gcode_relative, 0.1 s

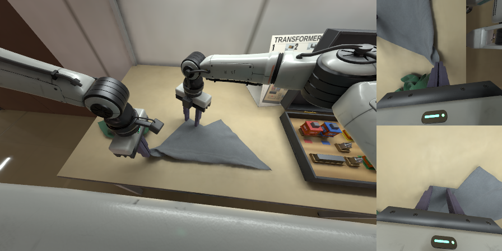R 495 26 814, 0 0 -100, -51 -86 0, 44. L 308 176 845, 0 0 -100, -100 0 0, 2. Base. Head 6 54. Camera 142 7 1268, 58 6 -81, 10 -100 0

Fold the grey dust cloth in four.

T1 G91 G1 X0.0 Y0.0 Z0.0 A0.0 B0.0 C0.0 S36.7
T2 G91 G1 X0.0 Y0.0 Z0.0 A0.0 B0.0 C0.0 S0.0
